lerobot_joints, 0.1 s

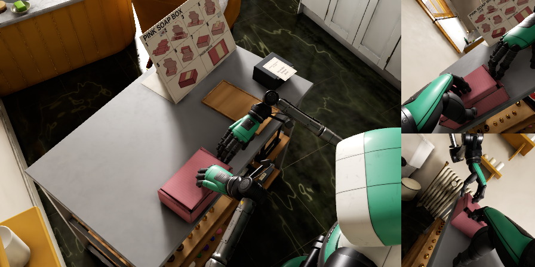R joints 34 30 -8 89 90 -85 -74, 525 -170 798, 13 39 -91, 5 92 40, 96, tips 15 -12 123, 21 102 125, 4 107 125, -13 107 122, -28 105 102. L joints 64 27 -72 118 12 -89 75, 502 -20 832, 22 -8 -97, -97 4 -23, 42, tips 15 -20 124, 21 -75 125, 4 -79 125, -12 -77 122, -27 -77 109. Torso joints 179. Base. Camera 172 475 1904, 36 -47 -81, -80 -60 -1
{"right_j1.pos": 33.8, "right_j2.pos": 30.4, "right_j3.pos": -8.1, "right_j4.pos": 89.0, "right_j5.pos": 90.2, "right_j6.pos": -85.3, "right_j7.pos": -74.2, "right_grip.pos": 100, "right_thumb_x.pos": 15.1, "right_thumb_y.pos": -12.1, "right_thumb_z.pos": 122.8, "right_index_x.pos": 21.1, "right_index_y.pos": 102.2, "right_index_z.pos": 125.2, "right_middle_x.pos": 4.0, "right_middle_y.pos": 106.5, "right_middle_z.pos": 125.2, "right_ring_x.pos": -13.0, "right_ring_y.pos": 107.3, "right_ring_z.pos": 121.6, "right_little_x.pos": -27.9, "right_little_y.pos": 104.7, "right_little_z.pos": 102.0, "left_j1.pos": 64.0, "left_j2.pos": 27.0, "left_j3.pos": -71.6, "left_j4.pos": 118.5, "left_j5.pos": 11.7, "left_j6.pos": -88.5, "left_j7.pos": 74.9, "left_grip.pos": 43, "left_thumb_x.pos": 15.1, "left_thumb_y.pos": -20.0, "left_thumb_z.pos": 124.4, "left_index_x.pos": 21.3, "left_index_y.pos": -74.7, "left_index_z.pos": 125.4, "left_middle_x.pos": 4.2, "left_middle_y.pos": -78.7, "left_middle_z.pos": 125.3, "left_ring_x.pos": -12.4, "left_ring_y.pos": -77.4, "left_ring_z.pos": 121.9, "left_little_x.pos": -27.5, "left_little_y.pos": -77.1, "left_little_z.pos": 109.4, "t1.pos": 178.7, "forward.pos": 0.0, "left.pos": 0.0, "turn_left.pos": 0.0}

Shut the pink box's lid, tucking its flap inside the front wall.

{"right_j1.pos": 34.2, "right_j2.pos": 30.6, "right_j3.pos": -9.8, "right_j4.pos": 88.6, "right_j5.pos": 87.6, "right_j6.pos": -85.2, "right_j7.pos": -73.7, "right_grip.pos": 90, "right_thumb_x.pos": 15.1, "right_thumb_y.pos": -12.3, "right_thumb_z.pos": 122.8, "right_index_x.pos": 22.0, "right_index_y.pos": 91.6, "right_index_z.pos": 127.5, "right_middle_x.pos": 4.0, "right_middle_y.pos": 92.2, "right_middle_z.pos": 126.5, "right_ring_x.pos": -12.2, "right_ring_y.pos": 106.8, "right_ring_z.pos": 121.4, "right_little_x.pos": -27.8, "right_little_y.pos": 104.0, "right_little_z.pos": 101.8, "left_j1.pos": 64.0, "left_j2.pos": 26.9, "left_j3.pos": -71.6, "left_j4.pos": 118.3, "left_j5.pos": 11.8, "left_j6.pos": -88.5, "left_j7.pos": 74.9, "left_grip.pos": 43, "left_thumb_x.pos": 14.9, "left_thumb_y.pos": -17.8, "left_thumb_z.pos": 124.9, "left_index_x.pos": 21.3, "left_index_y.pos": -75.6, "left_index_z.pos": 125.5, "left_middle_x.pos": 4.3, "left_middle_y.pos": -72.7, "left_middle_z.pos": 125.3, "left_ring_x.pos": -12.4, "left_ring_y.pos": -76.3, "left_ring_z.pos": 121.8, "left_little_x.pos": -27.5, "left_little_y.pos": -78.2, "left_little_z.pos": 109.3, "t1.pos": 177.9, "forward.pos": 0.0, "left.pos": 0.0, "turn_left.pos": 0.0}
